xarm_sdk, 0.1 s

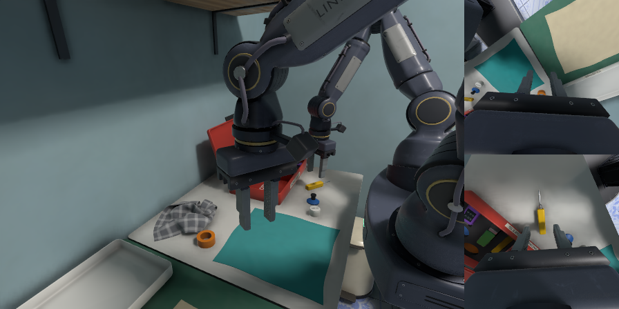R 344 -211 66, 0 0 -100, -81 59 0, 48. L 332 315 211, 0 -1 -100, 57 82 0, 35. Base. Camera 190 631 451, 47 -81 -36, -87 -49 -4
right.set_servo_cartesian([344.2, -211.0, 65.7, -180.0, 0.2, -126.2])
right.set_gripper_position(370)
left.set_servo_cartesian([331.7, 314.7, 210.7, -179.8, 0.4, 145.5])
left.set_gripper_position(270)
base.move(0.0, 0.0, 0.0)

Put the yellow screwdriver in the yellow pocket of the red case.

right.set_servo_cartesian([344.2, -211.1, 61.2, -180.0, 0.2, -126.3])
base.move(0.0, -0.1, 0.0)
